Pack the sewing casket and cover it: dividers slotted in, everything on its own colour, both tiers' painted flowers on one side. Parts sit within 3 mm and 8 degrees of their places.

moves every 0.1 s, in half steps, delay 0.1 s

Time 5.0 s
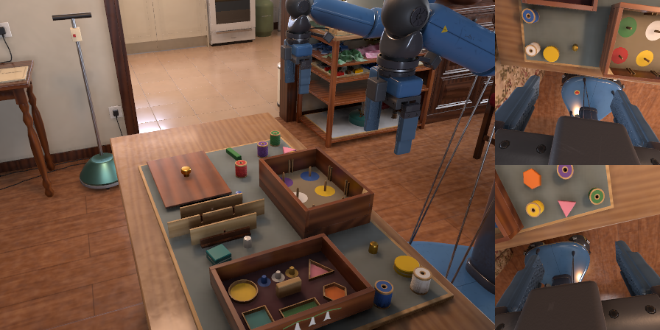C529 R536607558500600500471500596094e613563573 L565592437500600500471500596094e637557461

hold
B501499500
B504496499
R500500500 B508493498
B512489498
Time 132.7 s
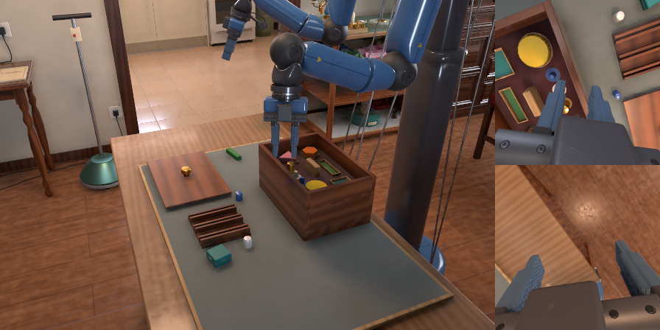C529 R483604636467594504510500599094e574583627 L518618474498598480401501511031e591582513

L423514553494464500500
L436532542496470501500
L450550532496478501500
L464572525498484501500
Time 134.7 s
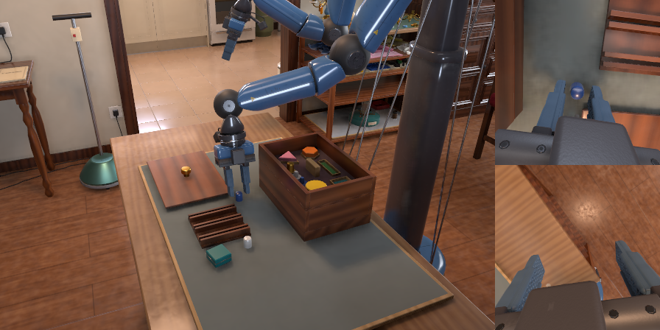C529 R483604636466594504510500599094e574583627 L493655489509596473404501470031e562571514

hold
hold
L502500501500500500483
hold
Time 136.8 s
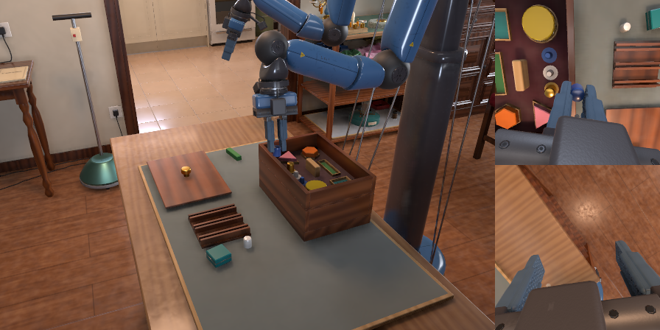C529 R482604637467594504510500599094e574583627 L519618477504596473401500484018e588582514

L559516473501508498500
L538514482500506500500
L524510490
L510504494498502499500
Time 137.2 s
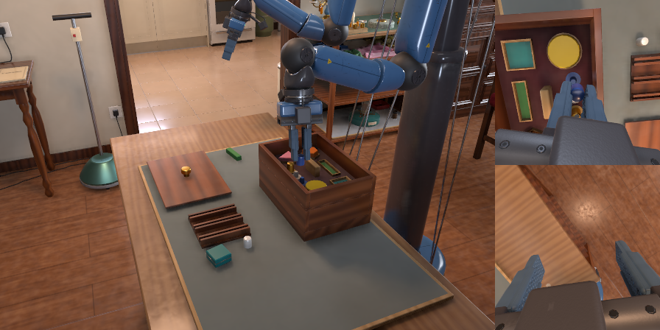C529 R483604636466594504510500599094e574583627 L530621471503596473401500489018e599583516

hold
L500500500500500500500
hold
L502502501
L502516501
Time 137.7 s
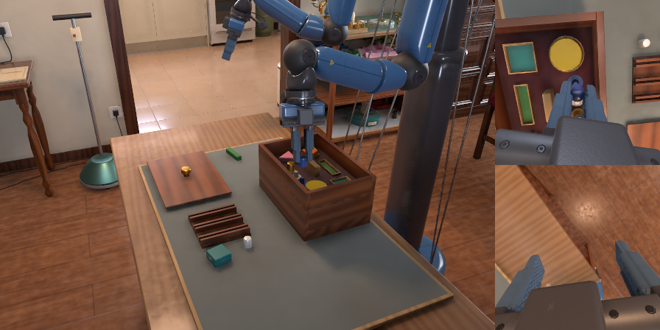C529 R483604637466594504510500599094e574583627 L531621471503596472401500489018e601584517

L500530500
L500534500
L500534500
L500528500
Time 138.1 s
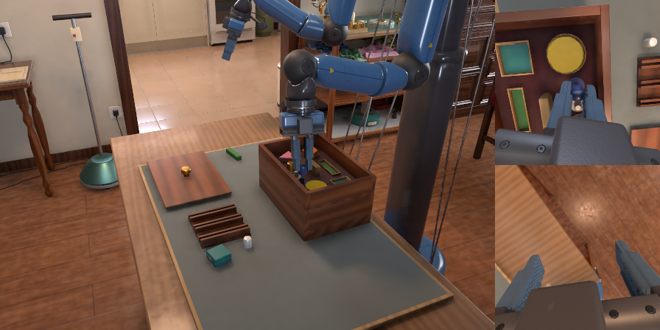C529 R483604637467594504510500599094e574583627 L531628471504596472401501489018e602584517

L502522501
L502518501
L500516500
L500510500
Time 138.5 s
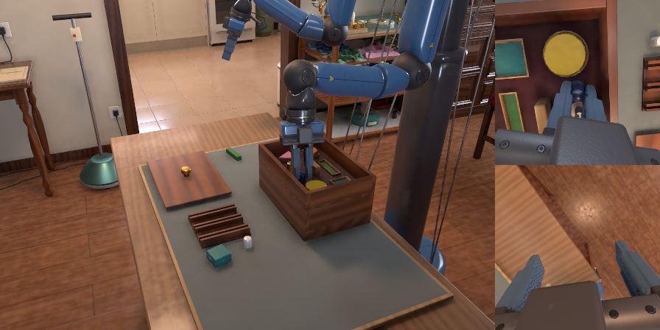C529 R483604637466594504510500599094e574583627 L531633471503596472401500489018e603584518

hold
L500502500500498500500
hold
hold
L500500500
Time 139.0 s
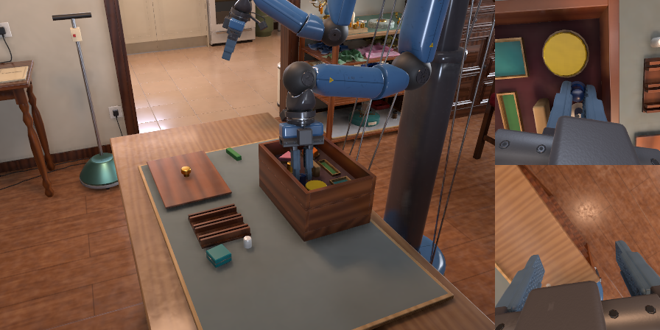C529 R483604637466594504510500599094e574583627 L531633471504596472401500488018e602584518

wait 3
L500500500500500500510
L500500500500500500509
hold
hold
L500498500
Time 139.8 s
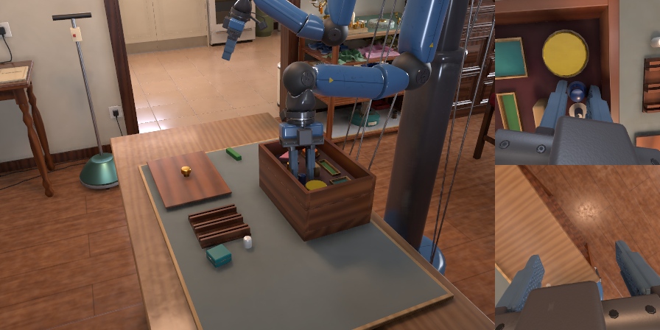C529 R483604637466594504510500599094e574583627 L531633471504596472401500488027e602584518

L500486500
L500468500
L500450500
L499440504
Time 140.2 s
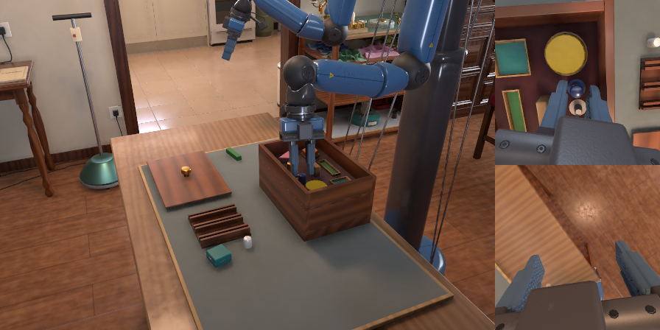C529 R483604637466594504510500599094e574583627 L531628471504596472401500488027e602584518

L488448522500498500500
L476464541502494501500
L464476563503490503500
L453484580502486507500
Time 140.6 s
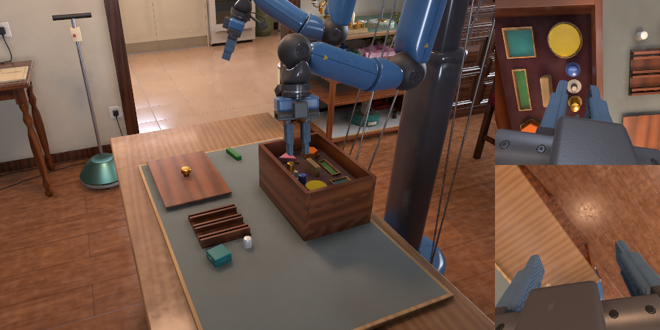C529 R483604636466594504510500599094e574583627 L527618478504596473401499485027e599583517

L448490589504484509500
L448496591506486510500
L450500590506486508500
L450504590507486506500
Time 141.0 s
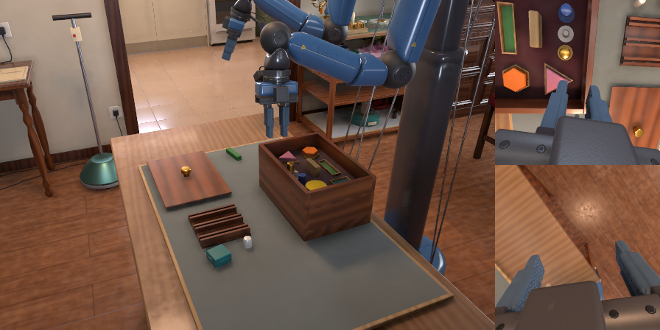C529 R483604637467594504510500599094e574583627 L516616497500597476404494474027e593583518

L451518588508486500500
L454536585509486496500
L457546579508488494500
L460554576507488491500
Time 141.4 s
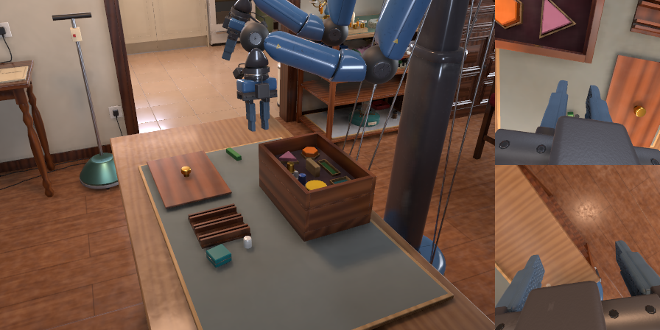C529 R483604637466594504510500599094e574583627 L505622517503598481407496463027e583580521

L461558574505488495500
L459558574504488501500
L459560572505488504500
L462560568505490504500
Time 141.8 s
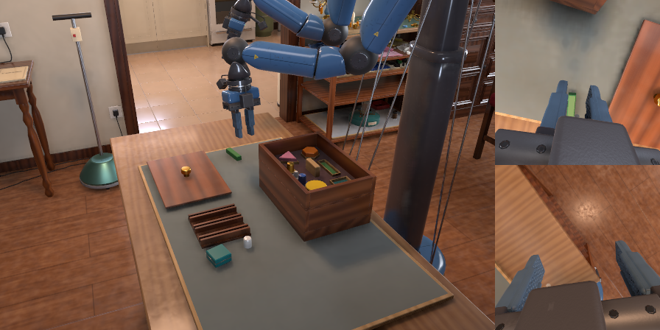C529 R483604637466594504510500599094e574583627 L496635533508598484411500455027e571576527

L467554559503490503500
L472544548503492503500
L480532534504496501500
L488520522504498501500
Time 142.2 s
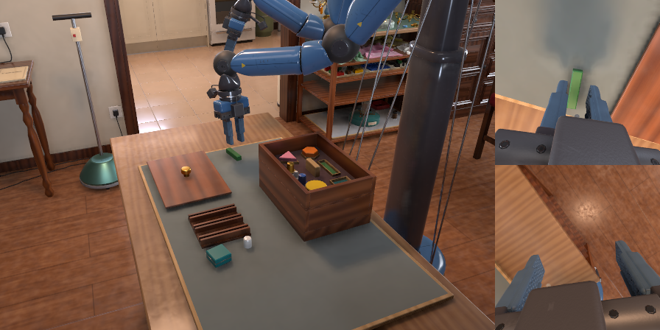C529 R482604637467594504510500599094e574583627 L489646546508599487414500449027e561570533

L493508509501498502500
L499502502
hold
hold
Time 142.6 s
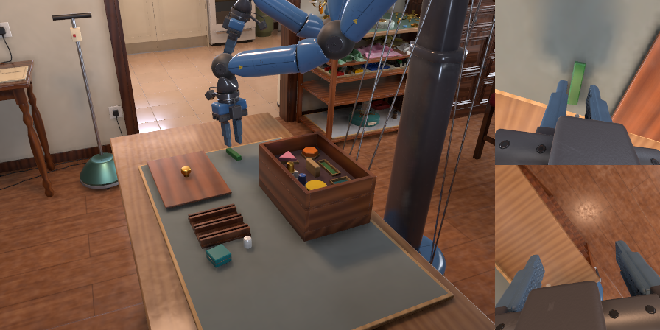C529 R483604637466594504510500599094e574583627 L488648548507599488415500448027e558567534

L501512498
L501526498
L500530500
L500530500
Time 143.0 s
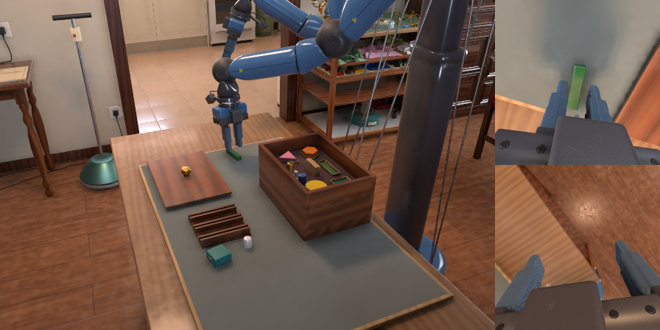C529 R483604637466594504510500599094e574583627 L488652548507599488415500448027e557567534

L500524500
L500516500
L500506500
hold
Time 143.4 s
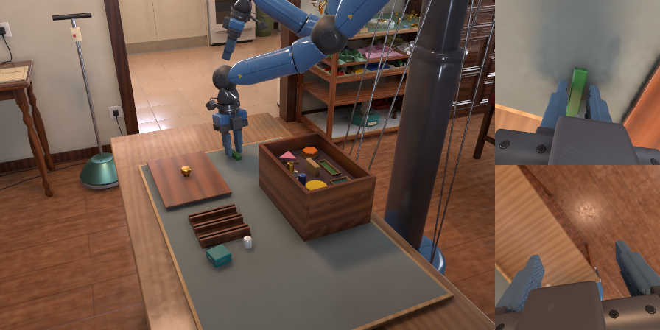C529 R483604637466594504510500599094e574583627 L488656548507599488415500448027e554564535

L502500501500500500484
hold
L500500500
hold
hold
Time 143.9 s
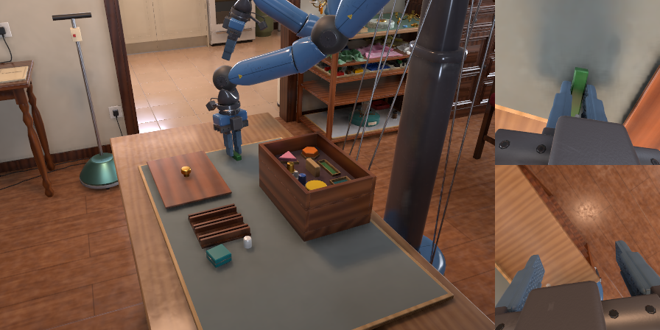C529 R483604637466594504510500599094e574583627 L488657548507599488415500448015e554564535

hold
hold
L500500500500500500495
L500500500500500500504
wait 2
L501482498
L504460495
L517444482
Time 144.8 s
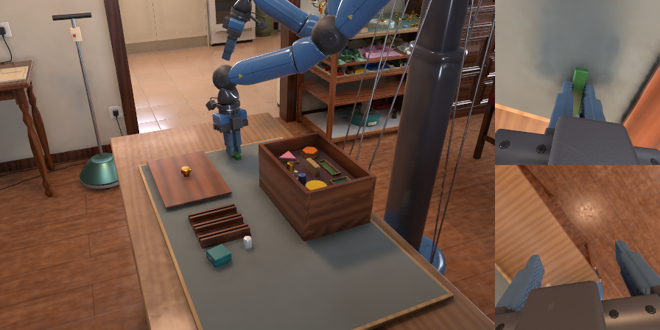C529 R482604637467594504510500599094e574583627 L488655548507599488415500448015e555565535

L533436470500502500500
L545430457500504500500
L552428448501504498500
L555430445500504500500
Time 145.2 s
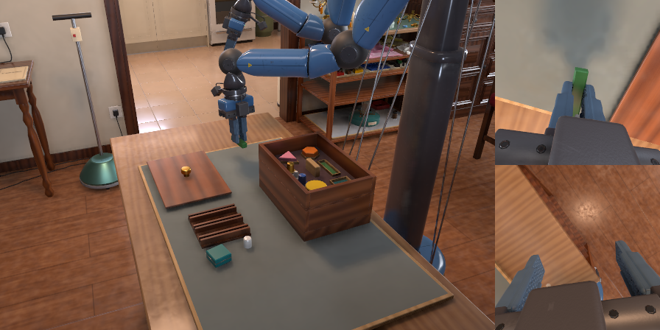C529 R483604637467594504510500599094e574583627 L494641541506599488414499449015e568574530

L555430445499506502500
L555432443498506508500
L554434442498504516500
L556440441500504516500
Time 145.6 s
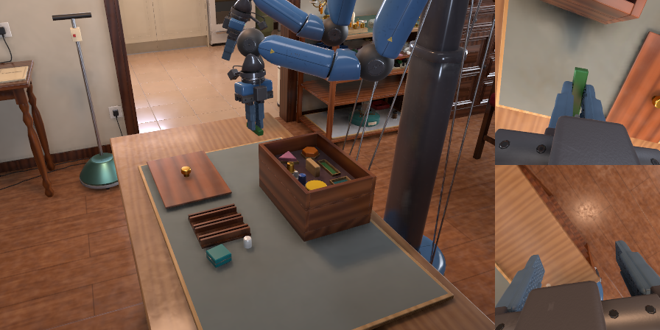C529 R482604637467594504510500599094e574583627 L506626529502599488412496453015e583580524

L559448438499504512500
L564470433496504507500
L570492426494506500500
L573504423493506496500
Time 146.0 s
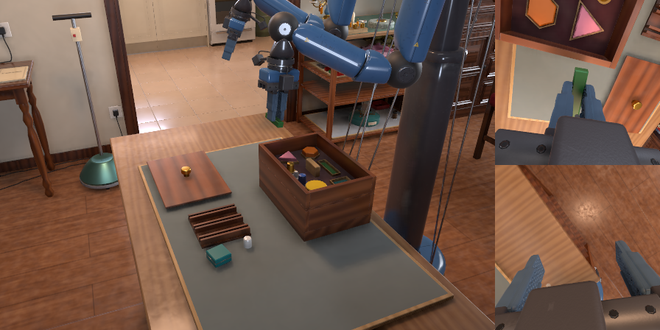C529 R483604637466594504510500599094e574583627 L520615515491599488411487455015e600584520

L575508425495506495500
L576514428496506491500
L576520428497506489500
L565522437500504485500
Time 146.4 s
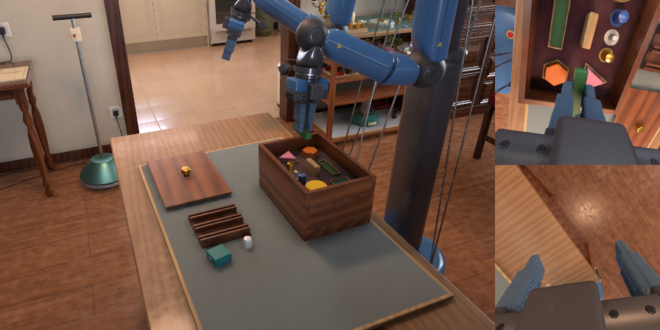C529 R483604637466594504510500599094e574583627 L536616499495599485409489460015e614584521

L553520451505504483500
L539516465504504487500
L525510476
L512506487
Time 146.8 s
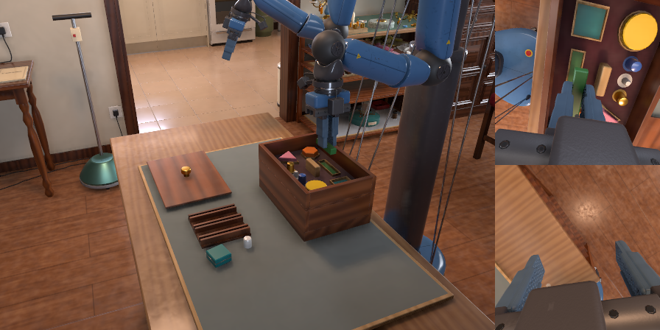C529 R483604637466594504510500599094e574583627 L548621488504599487407499463015e618583524

hold
hold
hold
L499514502
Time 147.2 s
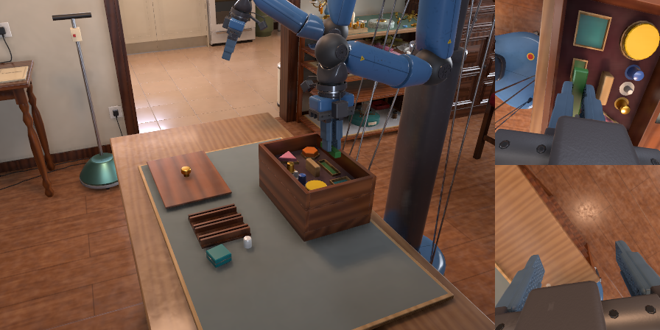C529 R483604637466594504510500599094e574583627 L550621486505599487407500463015e618583524

L499528502502500501500
L498536499
L498538499
L500532500
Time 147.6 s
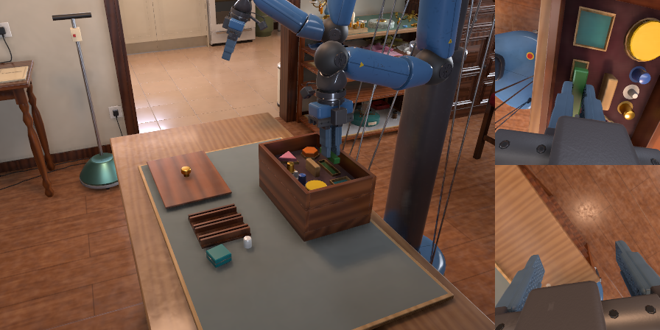C529 R483604637467594504510500599094e574583627 L550627486505599488407500463015e619583525

L502522501
L502516501
L500512500
hold
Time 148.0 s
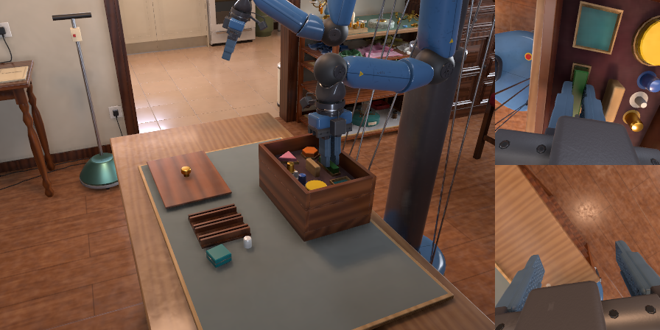C529 R483604637466594504510500599094e574583627 L550633486505599488407500463015e620583525

L500502500
hold
hold
L500500500500500500510
L500500500500500500508
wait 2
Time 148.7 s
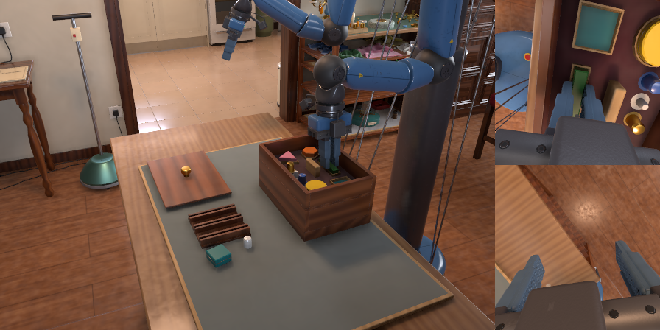C529 R483604637466594504510500599094e574583627 L550634486505599488407500463015e620583525

hold
hold
L500490500
L500470500
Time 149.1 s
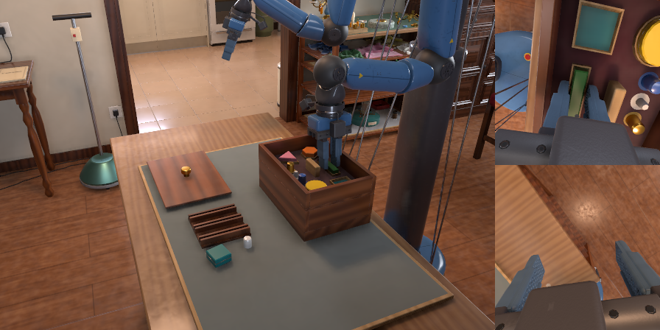C529 R483604637467594504510500599094e574583627 L550634486505599488407500463023e620583525

L499452498
L495440496499500502500
L480444484498504501508
L458460465496508501500
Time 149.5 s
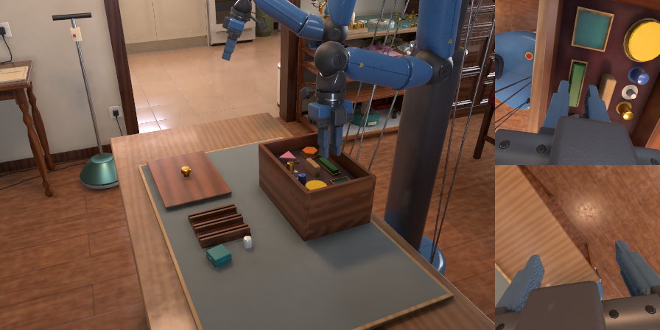C529 R483604637466594504510500599094e574583627 L549624486504599487407499463023e618583524

L437476449494510498500
L424486439495514496500
L417492433495516496500
L415496433493516496500
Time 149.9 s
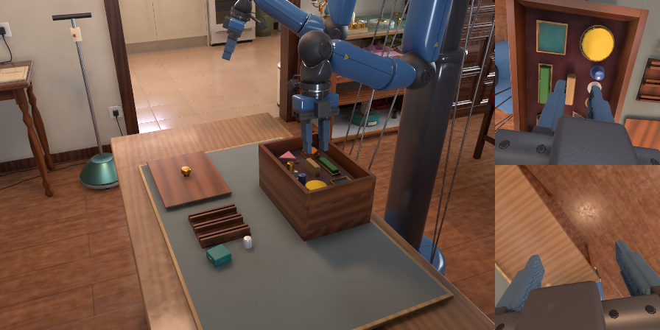C529 R483604637466594504510500599094e574583627 L536618475504599484404499471031e603584518

L419502434493516496500
L422512437494516498500
L427530442494514500500
L437556451494512500500
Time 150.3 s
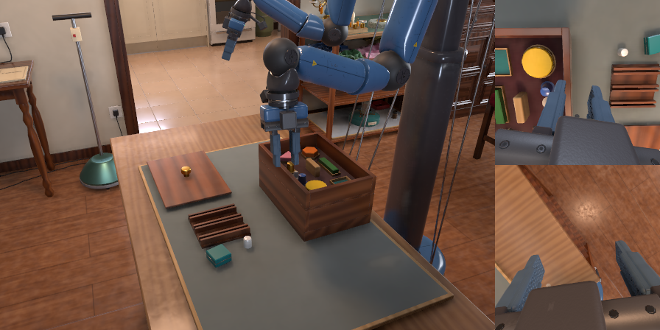C529 R482604637466594504510500599094e574583627 L518619460504598479401501483031e585580508

L443574457496510501500
L449580459496510501500
L456576465496510501500
L462566471495508503500
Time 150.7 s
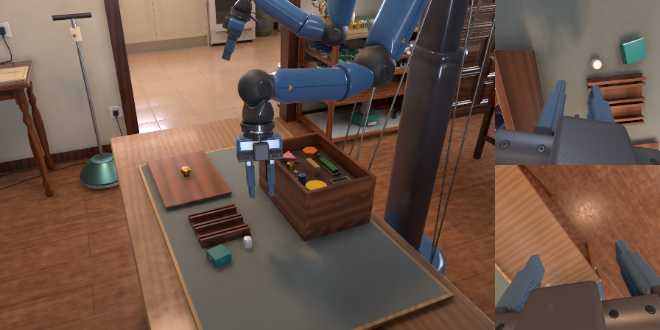C529 R483604637466594504510500599094e574583627 L505633450503597475400501492031e574575502

L472550480
L483534487498502501500
L491520493
L496508499499502502500
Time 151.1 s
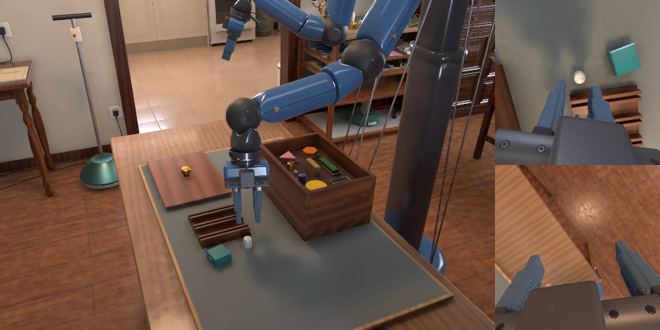C529 R482604636467594504510500599094e574583627 L498645445502596473400501495031e566570498

hold
hold
L502514494
L501530488
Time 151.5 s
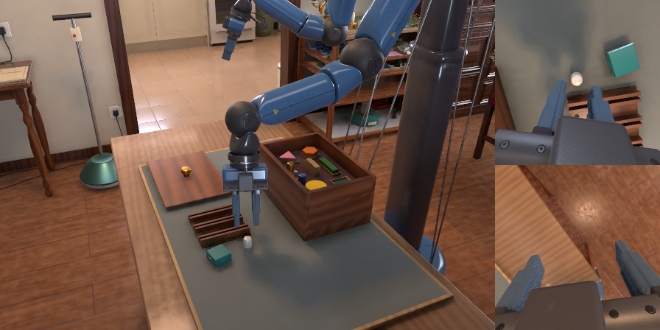C529 R483604637466594504510500599094e574583627 L498646444501596472400500496031e565570497

L501538490
L502538494
L501530496
L501520498
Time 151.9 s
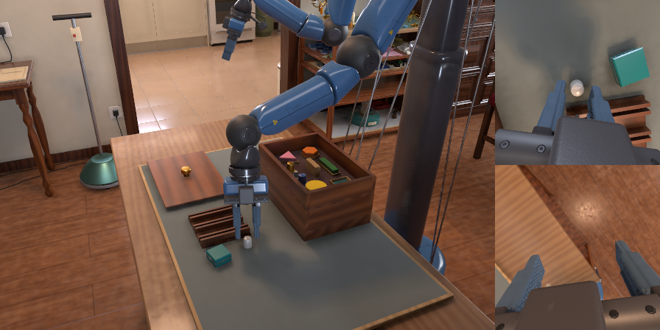C529 R483604636467594504510500599094e574583627 L498653442501596472400500496031e562567495

L500508500
hold
hold
L502500501500500500483
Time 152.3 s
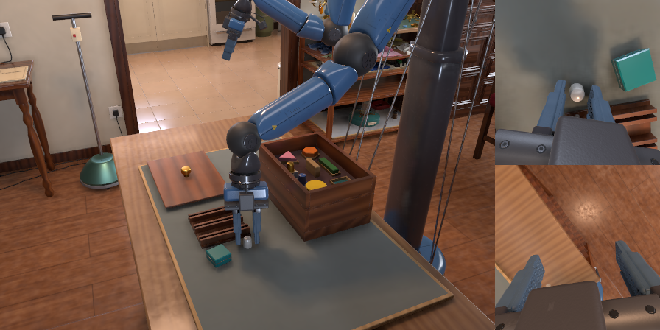C529 R483604637466594504510500599094e574583627 L498656442501596472400500496031e561566494

hold
L500500500
hold
hold
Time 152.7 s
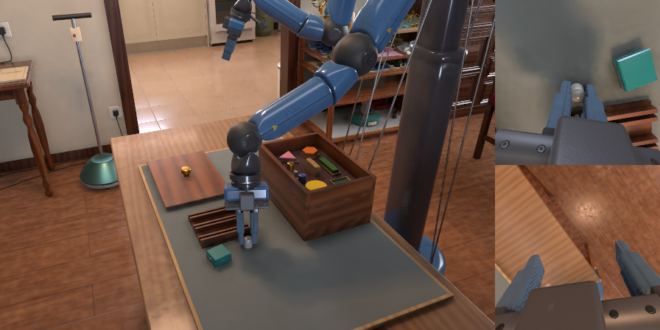C529 R483604637467594504510500599094e574583627 L498656442501596472400500496018e561566494

hold
L500498500500500500495
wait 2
L501482502
L503462505
L514442516
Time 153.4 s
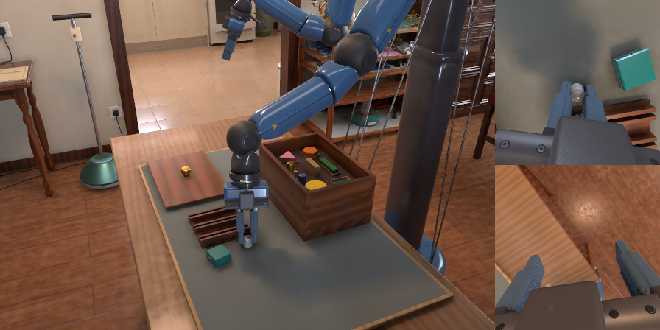C529 R482604636467594504510500599094e574583627 L498655442501596472400500496018e562567494

L527426530500498500500
L536420541501496498500
L541420547501496498500
L542422549
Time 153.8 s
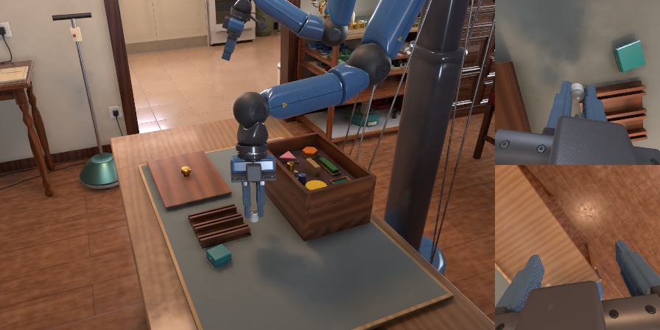C529 R483604636467594504510500599094e574583627 L503639448501596472400500495018e573575502

L542424551501496498500
L545430554
L549440555500496500500
L552464560500496500500
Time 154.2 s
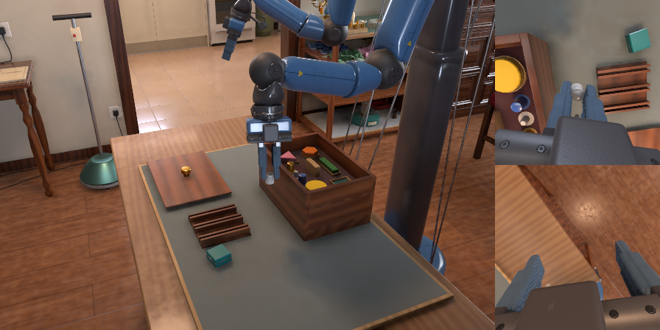C529 R483604637467594504510500599094e574583627 L512622460502596472400500493018e583580509

L553490563501496498500
L548508557501496498500
L540516549500496500500
L528514533
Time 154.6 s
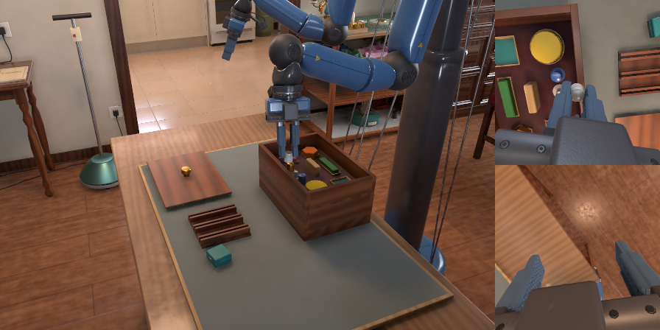C529 R483604637466594504510500599094e574583627 L524619473503596472400500490018e595583515

L517510519
L507506510
hold
hold
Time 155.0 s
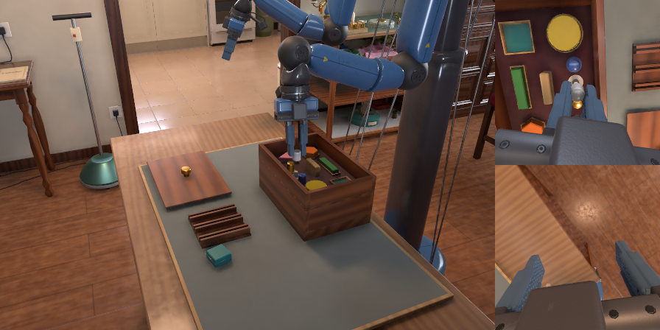C529 R483604637466594504510500599094e574583627 L528621478503596472401500489018e601584518

L500516500501498498500
L500532500
L500536500
L500532500
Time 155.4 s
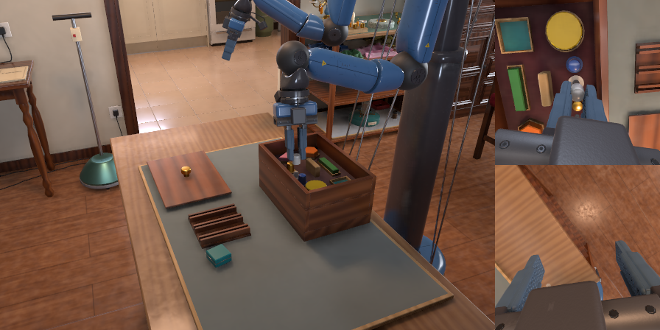C529 R483604637466594504510500599094e574583627 L528625478504596473401501488018e601584518

L502526501
L502522501
L500520500
L500516500
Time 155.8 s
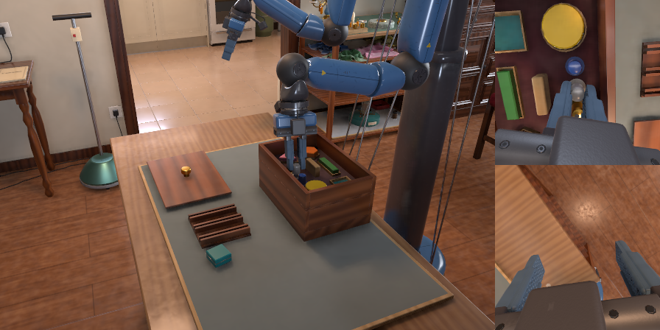C529 R483604637466594504510500599094e574583627 L528631478504596473401501488018e602584518

L500510500
hold
hold
L500500500500500500510
